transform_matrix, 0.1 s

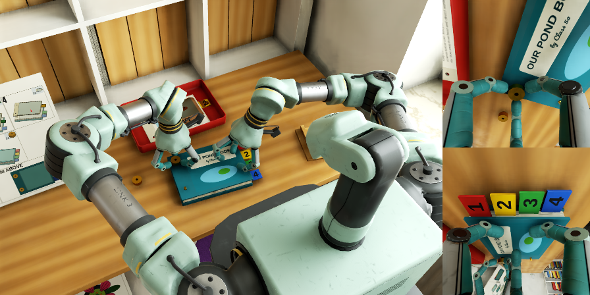R 461 -46 40, 6 40 -91, -80 56 19, 46, tips 0 -31 133, 27 15 133, -26 15 133. L 523 91 38, 0 0 -100, -73 -69 0, 31, tips 0 24 132, 20 -12 131, -20 -11 132. Base. Camera -170 299 977, 56 -28 -78, -45 -89 0
right matrix: -0.592 -0.804 0.062 0.461 -0.722 0.563 0.402 -0.046 -0.358 0.193 -0.914 0.040; gripper: 0.046; thumb: 0.000 -0.031 0.133; index: 0.027 0.015 0.133; middle: -0.026 0.015 0.133
left matrix: 0.686 -0.727 0.001 0.523 -0.727 -0.686 -0.001 0.091 0.001 0.000 -1.000 0.038; gripper: 0.031; thumb: 0.000 0.024 0.132; index: 0.020 -0.012 0.131; middle: -0.020 -0.011 0.132
base: 0.000 0.000 0.000

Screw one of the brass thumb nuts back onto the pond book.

right matrix: -0.596 -0.801 0.057 0.460 -0.720 0.564 0.404 -0.046 -0.355 0.199 -0.913 0.035; gripper: 0.050; thumb: 0.000 -0.033 0.135; index: 0.032 0.016 0.136
left matrix: 0.978 -0.211 0.000 0.523 -0.211 -0.978 0.000 0.090 0.000 0.000 -1.000 0.038; gripper: 0.034; thumb: 0.000 0.025 0.133; index: 0.022 -0.013 0.132; middle: -0.022 -0.012 0.132
